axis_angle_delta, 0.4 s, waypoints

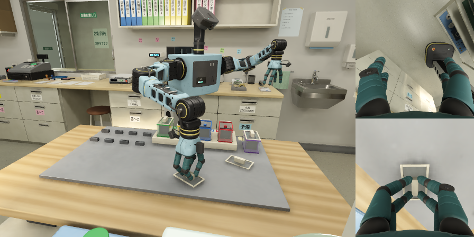R 532 -476 888, 0 0 -100, -13 99 0, 8, tips 18 -11 130, 19 12 130, -19 12 130, -19 -11 131. L 301 419 1065, 0 0 -100, 0 -100 0, 112, tips 19 66 131, 19 -66 131, -19 -66 131, -19 66 131. Base. Camera 961 -855 1281, -74 58 -34, 61 79 0

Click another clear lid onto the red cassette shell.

right position: -3.3 10.0 9.2; rotation: -0.01 -0.01 -1.00 19.5; gripper: 0.0; thumb: 0.0 1.8 -0.9; index: 0.0 -2.9 -1.7; middle: 0.0 -2.9 -1.7; ring: 0.0 2.8 -1.8
base: 0.0 0.0 0.0
